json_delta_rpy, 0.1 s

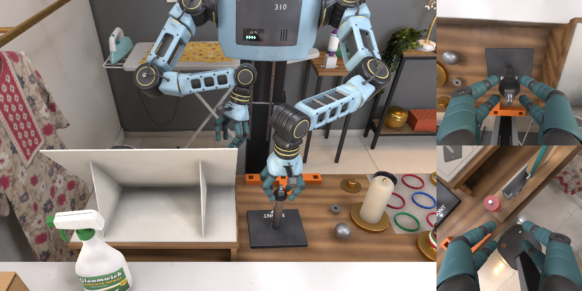R 306 -104 145, 27 -21 -94, -63 -78 0, 42, tips 19 -29 131, 19 29 131, -19 29 131, -19 -29 131. L 539 56 160, 0 0 -100, 14 -99 0, 33, tips 19 25 131, 19 -24 131, -19 -24 131, -19 25 131. Base. Camera 1148 -25 780, -78 -11 -61, -12 99 -2

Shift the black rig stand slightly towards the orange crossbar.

{"left": {"position": {"x": 0.2, "y": 0.3, "z": -4.9}}}
